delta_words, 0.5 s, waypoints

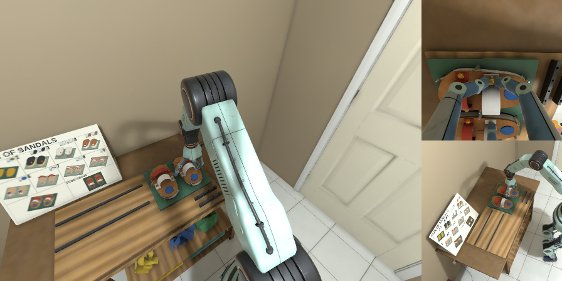R -84 670 583, 2 100 2, 7 2 -100, 70, tips 0 -14 147, 12 6 147, -88 51 135. Base. Camera 737, 0 65 76, 100 0 0

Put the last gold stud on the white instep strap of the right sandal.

R down 3 near 1 close 1t500502499i499501500m500500500 B500500500
